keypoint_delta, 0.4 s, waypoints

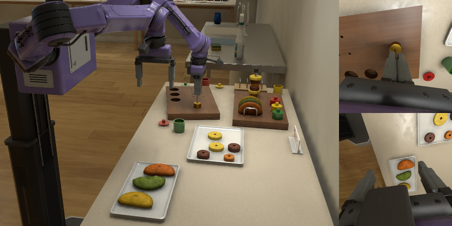R -43 386 1173, 0 100 0, 99 0 -17, 94. L 124 546 1545, 0 100 0, -26 0 -96, 6. Base. Camera 649, 0 39 92, 100 -1 0

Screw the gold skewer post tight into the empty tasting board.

R500500499 L500500499491500513510500487 B500500500
